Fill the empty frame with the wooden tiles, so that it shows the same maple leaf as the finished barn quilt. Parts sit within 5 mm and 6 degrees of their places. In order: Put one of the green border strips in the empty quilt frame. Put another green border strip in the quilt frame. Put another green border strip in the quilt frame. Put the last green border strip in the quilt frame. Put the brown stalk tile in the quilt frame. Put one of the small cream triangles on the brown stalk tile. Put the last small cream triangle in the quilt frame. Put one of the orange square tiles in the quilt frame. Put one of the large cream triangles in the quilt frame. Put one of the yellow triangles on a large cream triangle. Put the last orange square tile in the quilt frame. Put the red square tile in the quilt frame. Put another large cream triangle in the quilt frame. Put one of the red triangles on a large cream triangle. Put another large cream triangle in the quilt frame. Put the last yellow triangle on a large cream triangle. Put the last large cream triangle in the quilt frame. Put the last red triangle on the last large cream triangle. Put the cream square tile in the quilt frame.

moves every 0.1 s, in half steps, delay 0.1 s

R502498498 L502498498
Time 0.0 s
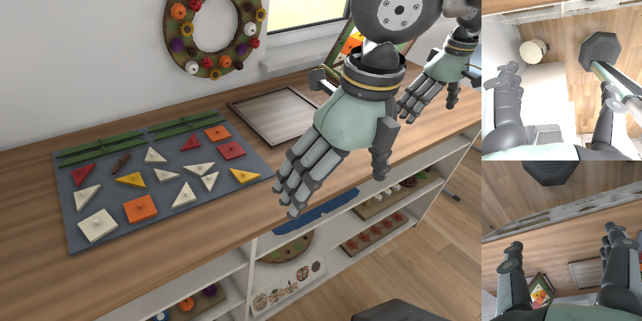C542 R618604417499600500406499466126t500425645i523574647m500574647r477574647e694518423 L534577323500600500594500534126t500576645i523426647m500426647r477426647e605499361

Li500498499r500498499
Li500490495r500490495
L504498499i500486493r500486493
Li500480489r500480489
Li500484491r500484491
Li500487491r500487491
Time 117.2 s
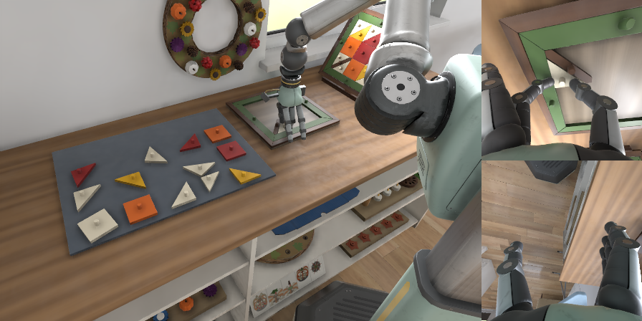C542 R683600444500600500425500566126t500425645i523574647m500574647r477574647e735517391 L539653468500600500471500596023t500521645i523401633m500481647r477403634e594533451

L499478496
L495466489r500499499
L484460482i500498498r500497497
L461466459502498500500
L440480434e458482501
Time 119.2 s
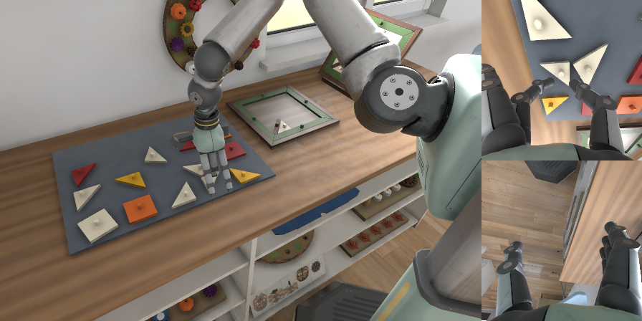C542 R683600444500600500425500566126t500425645i523574647m500574647r477574647e735517391 L481647404500600501463499593023t500521645i523399631m500481646r477400631e529531439

hold
hold
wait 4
L502498498
hold
L502498498
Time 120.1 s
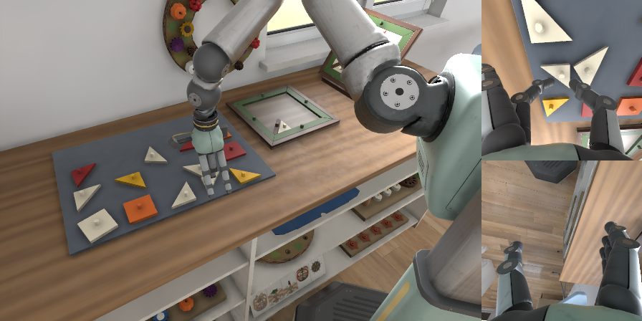C542 R683600445500600500425500566126t500425645i523574647m500574647r477574647e735517391 L480647403500600500463499593023t500521645i523399631m500481646r477400631e529532439

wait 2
L500506498
L501514496
L501520496
L500522498
L502518498
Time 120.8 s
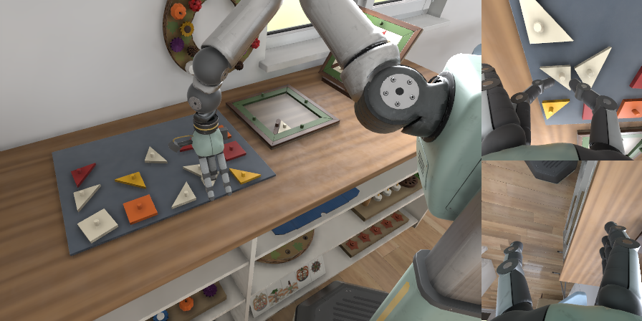C542 R683600445500600500425500566126t500425645i523574647m500574647r477574647e735517391 L480650403500600500463500593023t500521645i523399631m500481646r477400631e527533439

L502510498t500499500i500498498m500501500r500498498
L502506496t500496500m500505500
hold
Lt500496500m500505500
Lt500496500m500505500r500497497
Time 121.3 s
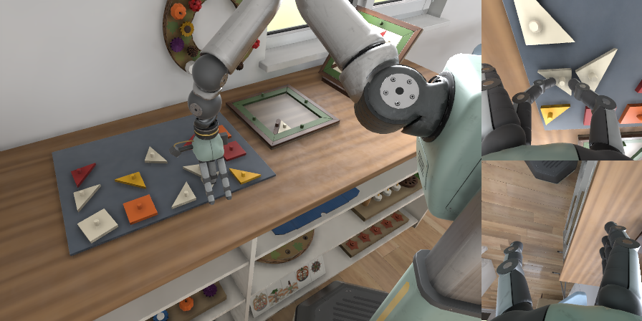C542 R683600445500600500425500566126t500425645i523574647m500574647r477574647e735517391 L480653403500600500463499593017t500519645i523400631m500484647r477401632e526535440

Lt500496500m500505500
Lt500496500m500505500
Lt500496500m500505500
Lt500498499i500498498m500504498r500497497
L500500498t500495498i500500499m500509496r500499499
Lt500492496i500504503m500513493r500502502
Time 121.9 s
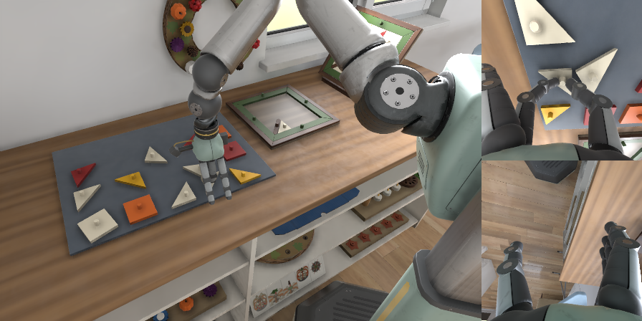C542 R683600445500600500425500566126t500425645i523574647m500574647r477574647e735517391 L481653403500600500463500593009t500515645i523400631m500489647r477401633e526535440

Li500506505r500505504
Lt500492497i500506504m500513495r500506504
L502496498i500504503m500512495r500506504
L502488498i500503502r500505504
L502476500i500505503r500507504
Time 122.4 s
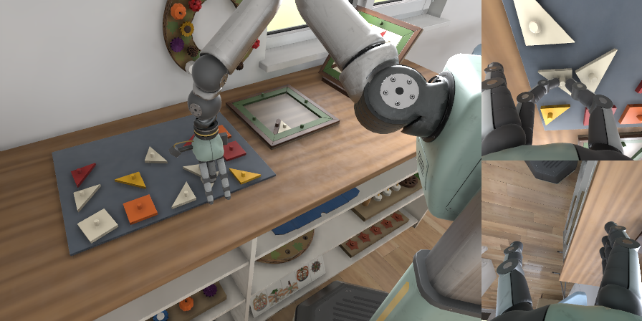C542 R683600445500600500425500566126t500425645i523574647m500574647r477574647e735517391 L480653403500600500463500593007t500514644i523409638m500490646r477408638e526535440

L505464505i500503502r500507504
L514458516i500503502r500504502
L533466540500498498500i500503502r500504502
L550478567i500502501r500505502
L562488584e589480529
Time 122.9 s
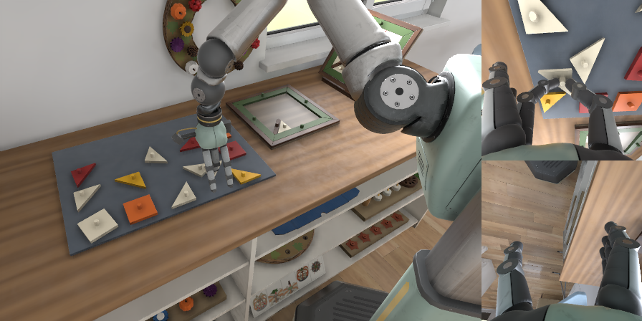C542 R683600444500600500425500566126t500425645i523574647m500574647r477574647e735517391 L484645408500600501463499593007t500514644i523413641m500490646r477415642e534530442

L569494593500498500500r500504502e595482526
L572498598i500502501r500503501e594488520
L574498600e595492516
L572498598500498500500e589494511
L572498598
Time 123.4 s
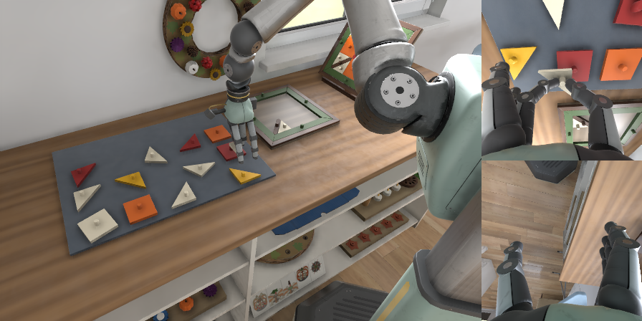C542 R683601445500600500425500566126t500425645i523574647m500574647r477574647e735517391 L499644431500600500462500592007t500514644i523415642m500490646r477421645e559526448

L572498598500498498500i500502501
L572498598
L567502591
L560506582502498500500e542506499
L545508560
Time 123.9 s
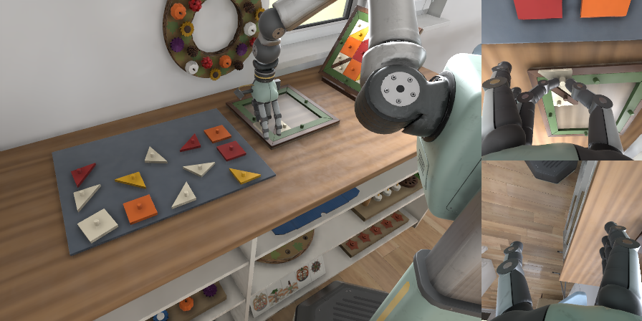C542 R683601445500600500425500566126t500425645i523574647m500574647r477574647e735517391 L520645461500600500460500592007t500514644i523417643m500490646r477422645e579527450

L533508544
L519506525
L509502511500500498500
L502500500
L500500498
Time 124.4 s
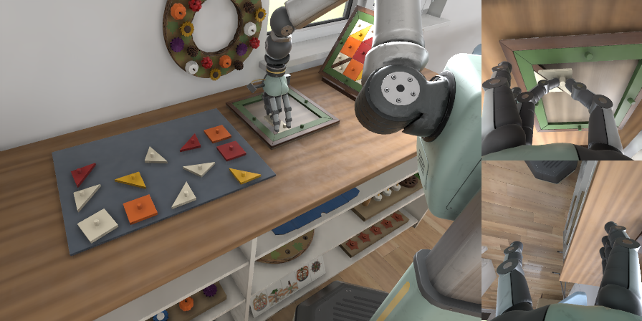C542 R683600445500600500425500566126t500425645i523574647m500574647r477574647e735517391 L527647472499600500459500591007t500514644i523418643m500490646r477422645e583528450

hold
hold
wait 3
L498498498
hold
hold
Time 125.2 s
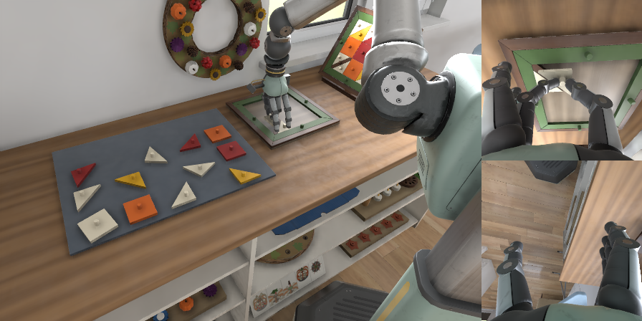C542 R683600444500600500425500567126t500425645i523574647m500574647r477574647e735517391 L527647473500600500459500591007t500514644i523418643m500490646r477422645e583529450

hold
L499506496
L499516496
L499520496
L500518498
L500514498
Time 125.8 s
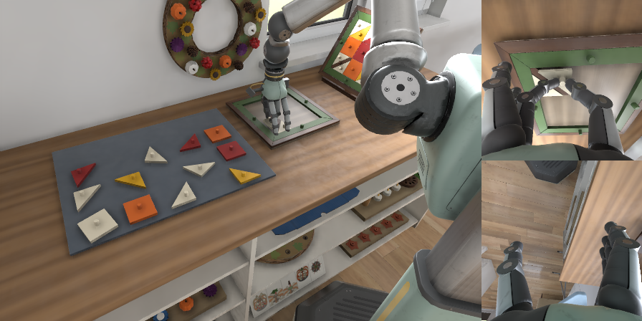C542 R683600445500600500425500566126t500425645i523574647m500574647r477574647e735517391 L527650472500600500459500591007t500514644i523418643m500490646r477422645e582530452

L501510496t500494498i500501500m500509497
L501506492t500498499m500503499
L501504490t500501500i500499500m500499500
L501502492i500499500
L501502494t500501500
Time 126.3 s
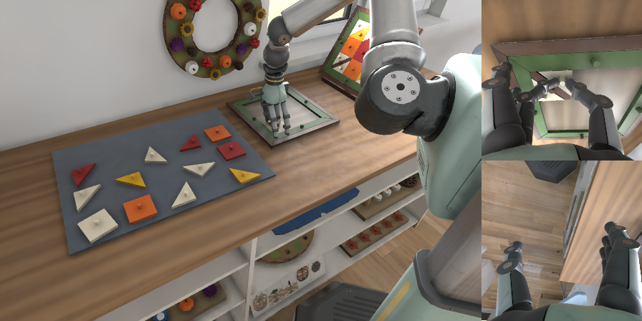C542 R683600444500600500425500566126t500425645i523574647m500574647r477574647e735517391 L527653471500600500459500591009t500515645i523417643m500488647r477422645e582532453

Lt500501500m500499500
Lt500503500i500499499m500497500r500498499
L500496498t500507500i500493495m500493500r500491495
L500494498t500506500i500487491r500486493
Lt500503500i500485489r500482489
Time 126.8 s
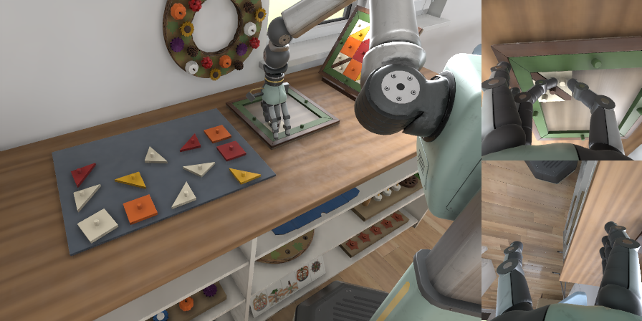C542 R683600445500600500425500566126t500425645i523574647m500574647r477574647e735517391 L527653471500600500459500591017t500519645i523415642m500484647r477418643e582533453

L500496498i500488491r500485491
Li500492494r500489492
Lr500493494
L500496498i500497498
L500488498i500498498
